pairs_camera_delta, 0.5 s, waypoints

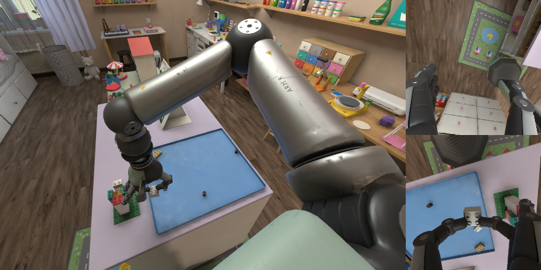R -162 179 544, -1 73 69, -98 14 -16, 17, tips 0 -19 129, 23 87 141, 0 16 131, -23 87 141. L -666 289 192, 0 73 69, 85 -36 38, 126, tips 0 76 145, 23 -74 147, 0 -74 147, -23 -74 147. Base. Head -32 43. Camera 674, 0 -72 -69

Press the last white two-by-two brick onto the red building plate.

R: position x=-134 y=-36 z=-45 rotation rx=+0.1 ry=-7.7 rz=-7.0 grip=-15 thumb thumb_x=+0 thumb_y=+6 thumb_z=-3 index index_x=+0 index_y=+0 index_z=+0 middle middle_x=+0 middle_y=-10 middle_z=-5 ring ring_x=+0 ring_y=+0 ring_z=+0 | L: position x=+0 y=+0 z=+0 rotation rx=+0.1 ry=+0.0 rz=+0.0 | base forward=+0 left=+0 turn_left=+0.0
